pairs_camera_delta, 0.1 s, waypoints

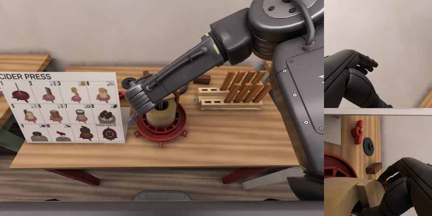R -41 -39 549, 42 23 88, -60 -65 46, 31, tips 13 8 104, 13 67 105, 5 38 53, -8 36 47, -18 35 42. L -403 -168 323, 26 0 96, -34 94 9, 81, tips 13 10 103, 18 -89 104, 3 -90 105, -11 -90 102, -24 -88 86. Base. Head 0 54. Camera 586, 0 -58 -81

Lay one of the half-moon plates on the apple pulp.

R: position x=+0 y=+1 z=+2 grip=+1 thumb thumb_x=+0 thumb_y=-1 thumb_z=+0 index index_x=+0 index_y=+0 index_z=+0 middle middle_x=+0 middle_y=+0 middle_z=+0 ring ring_x=+0 ring_y=+0 ring_z=+0 little little_x=+0 little_y=-1 little_z=+1 | L: position x=+1 y=+0 z=-1 rotation rx=-0.2 ry=+0.1 rz=-0.1 | base forward=+0 left=+0 turn_left=+0.0 | head pan=+0.7 tilt=-0.2
